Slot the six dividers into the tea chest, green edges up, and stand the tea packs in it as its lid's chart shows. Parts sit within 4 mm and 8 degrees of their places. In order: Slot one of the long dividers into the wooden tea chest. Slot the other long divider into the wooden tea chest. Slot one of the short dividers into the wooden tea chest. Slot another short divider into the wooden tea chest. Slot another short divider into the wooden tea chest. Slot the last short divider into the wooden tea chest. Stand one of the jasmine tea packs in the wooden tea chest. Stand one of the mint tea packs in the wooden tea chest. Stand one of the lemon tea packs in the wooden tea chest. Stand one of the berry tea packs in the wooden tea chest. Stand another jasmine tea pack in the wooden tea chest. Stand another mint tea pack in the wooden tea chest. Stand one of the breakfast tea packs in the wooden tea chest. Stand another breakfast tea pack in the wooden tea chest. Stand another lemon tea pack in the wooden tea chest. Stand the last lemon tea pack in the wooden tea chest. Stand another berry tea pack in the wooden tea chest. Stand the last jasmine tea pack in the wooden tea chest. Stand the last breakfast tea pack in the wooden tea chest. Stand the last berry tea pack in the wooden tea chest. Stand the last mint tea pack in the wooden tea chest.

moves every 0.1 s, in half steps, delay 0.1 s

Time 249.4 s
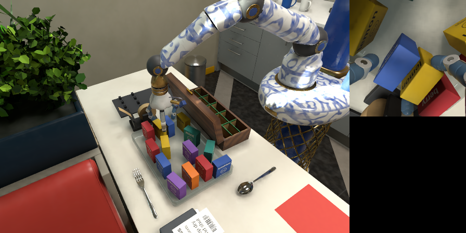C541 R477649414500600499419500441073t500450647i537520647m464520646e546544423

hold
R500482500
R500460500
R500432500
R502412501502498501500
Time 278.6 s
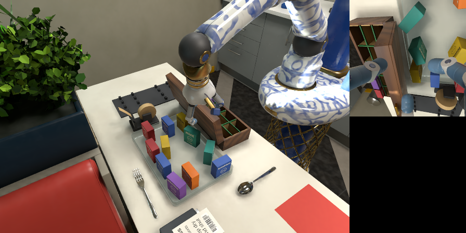C541 R511612380512595530401508515060t500462647i532519646m467519647e569528404

R517602489511518506500
R521598507509516505500
R521590511507512504500
R517570511504508505500
R512546507501504503500
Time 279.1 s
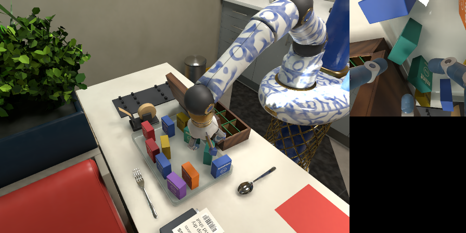C541 R515637377514592538405502530060t500462647i532519646m467519647e566541393

R507524504
hold
hold
hold
hold
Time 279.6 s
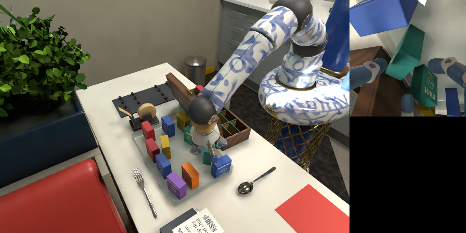C541 R517644378513591538405500532060t500462647i532519646m467519647e566543392

R503508504t500501500i499499501m501499500
R506518505502500501500t500504499i496497500m505498499
R506524505t500501500i499499500m501500500
R505524503
R504522502
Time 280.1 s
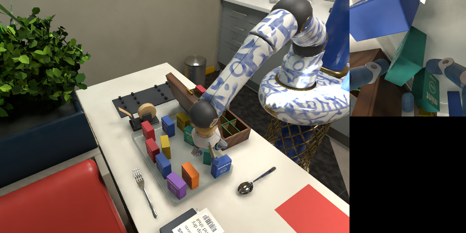C541 R518648379513591539405500532055t500464646i530518646m469518646e566544392

R504520502
hold
hold
hold
R500500500
Rt500503500i498499500m502499500
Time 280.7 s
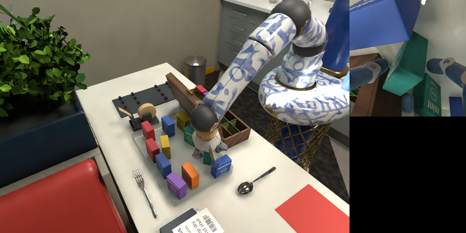C541 R519651379513591539405500532057t500463647i531518646m468518647e565545391

Rt500508500i493496500m507496500
R500502500t500507500i495497500m505497500
Rt500507498i492495497m509495497
Rt500502500i499499500m501499500
Rt500499500m503498500
R497496501i502501501
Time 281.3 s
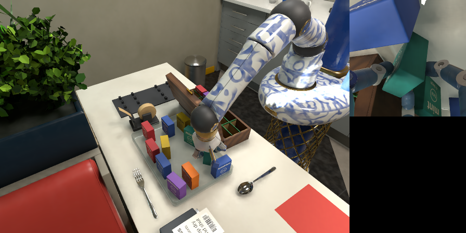C541 R519651379513591539405500532041t500471646i525514645m476515645e565546391

R494482499m503498500
R489462494t500505499i495497499m505497499
R481438490t500514495i483490493m515491493
R473418486t500522491i474485486m524485486
R472404485500496500500t500523490i477485487m524484485
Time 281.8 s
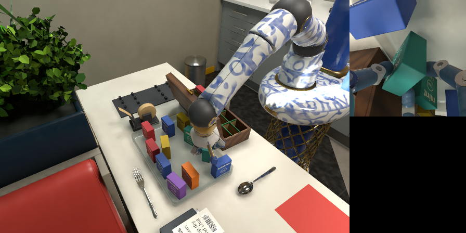C541 R516644378513591539405500532036t500471646i522513645m480513646e566543392

R473398483500492500500t500525489i487487492m514485490
R474394482502486501500t500522491i498488498m504486496
R473392483502480501500t500520492i503489500m497487499
R475390487502476501500t500518493i506489501m494487500
R484394496504474502500t500516494i508490501m492487500
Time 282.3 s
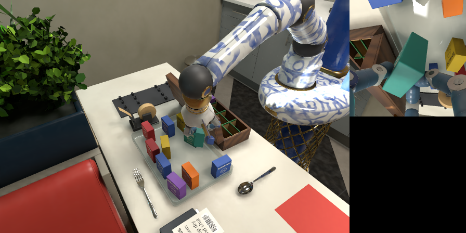C541 R508617373508591540403499523021t500472646i509511641m493512641e567538395

R508422531504472502500t500515495i510491502m490489501
R536452569504472500500t500514495i511493502m490491502
R553476593506474501500t500512496i500496499m499496500
R557492598506476501500t500512496i496497497m503497498
R559500599506476501500
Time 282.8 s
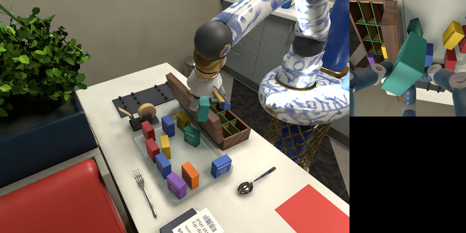C541 R512599385497590543400497498027t500470647i515511644m487511643e578521404

R560502601504476500500t500511497
R559512599507476499500t500510497i497495498m503495498
R553530589507476499500
R536564557509474500500
R517594527509476500500i497496499m503496498
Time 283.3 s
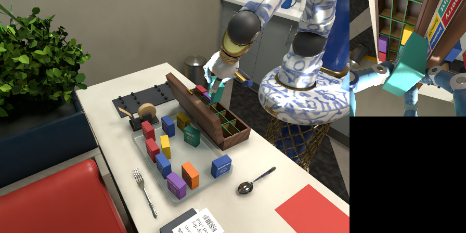C541 R527602410486588545403497476027t500471647i513513643m488512643e594506421

R506608505510478498500
R504602502507480499500
R502578501504486500500t500508497i497496498m502496498
R502552501502492501500i497497498
R501526498t500507498m502497499
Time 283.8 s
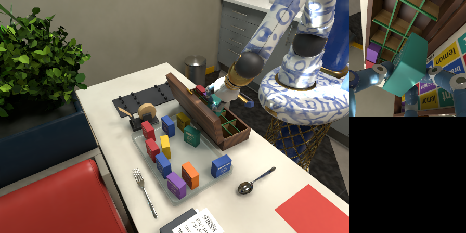C541 R529626414477585548409500458027t500472647i514513644m488513643e588511411

R500508500
R500500500498500499500
Rt500509497i496495498m505495498
hold
hold
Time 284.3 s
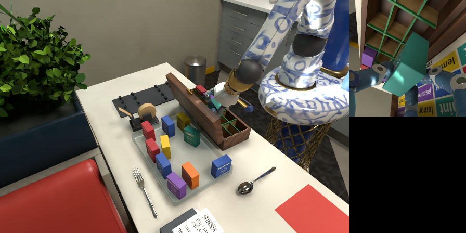C541 R529630414477585548410500457027t500472647i513514643m488513643e587513410

R499500502496498498500t500510497i501495500m499494500
R498500504493496496500t500509497i502495500m498494500
R500498504488496496500m497495500
R498500504488498496500t500508498i502496501
R501516503i503497501m497496500
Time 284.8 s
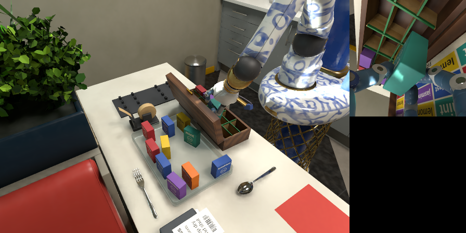C541 R529630414477587543411499455027t500472647i513513644m488513644e587511412

R500530500t500507498
R500530500m496496501
R500524500500498500500t500506498i504497501m496497501
R502518496i505497501m495497501
R504512493i505498501
